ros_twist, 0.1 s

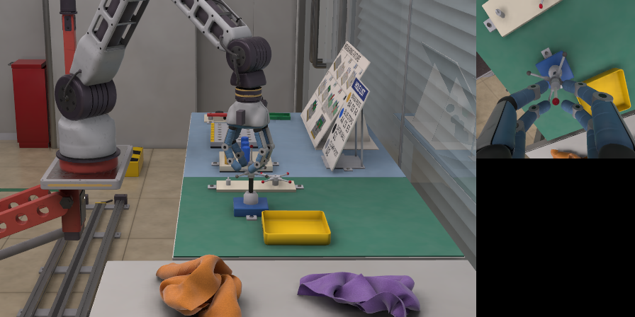R 712 -386 1001, 0 -1 -100, 90 -43 1, 21, tips 19 -18 146, 18 18 146, -18 17 146, -18 -16 146. Camera 639 -2116 1534, 3 96 -29, 100 -3 1

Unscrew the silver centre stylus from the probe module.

twist: {linear: {x: -0.030, y: 0.039, z: 0.006}, angular: {x: -0.02, y: -0.02, z: -2.22}}
gripper: {position: 0.021}
thumb: {thumb_x: 0.000, thumb_y: 0.000, thumb_z: 0.000}
index: {index_x: 0.000, index_y: 0.000, index_z: 0.000}
middle: {middle_x: 0.000, middle_y: 0.000, middle_z: 0.000}
ring: {ring_x: 0.000, ring_y: -0.012, ring_z: 0.005}
